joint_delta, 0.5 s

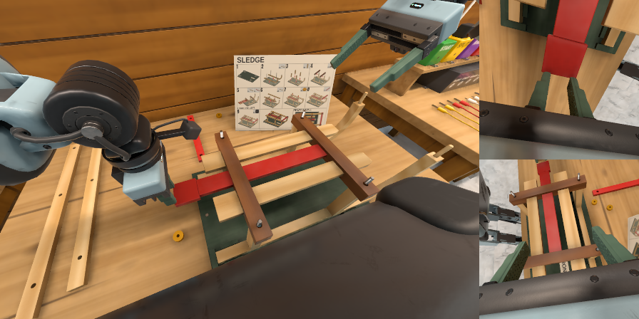R joints 153 78 -101 96 -38 92 119, 430 -356 370, -1 71 -71, 100 1 0, 96. L joints 134 26 -94 119 -77 85 2, 390 62 205, 0 0 -100, -100 -1 0, 27. Torso joints 379. Base. Head -20 52. Camera 194 -25 514, 58 -21 -79, -34 -94 0

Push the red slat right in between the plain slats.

L474453487476471487522494 B500500500
